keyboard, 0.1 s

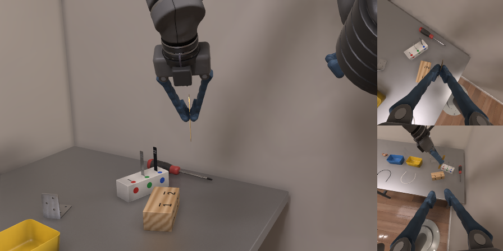R 259 78 654, -71 65 27, 22 -15 96, 24. L 2 191 753, 9 84 53, 100 -7 -7, 0. Camera 431, 0 28 96, 100 0 0

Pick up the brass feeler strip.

R> a2 r1 s3 k1 q1 L> d7 r5 s7 i1 e4 l1
